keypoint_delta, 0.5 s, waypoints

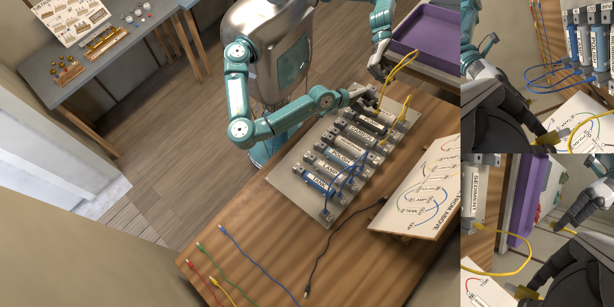R 347 833 558, 72 50 -49, 56 0 83, 3, tips 17 34 123, 17 59 125, 6 45 62. L 426 834 693, 51 50 -70, 81 0 59, 3, tips 16 -34 124, 17 -59 125, 6 -45 63. Base. Camera 1147, -18 87 47, 98 20 0

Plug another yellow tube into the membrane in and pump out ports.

R496624491503497500498497493t502515495i502485494m500500500 L511622474497496493504496498t502483494i502516494m500500501 B500500500
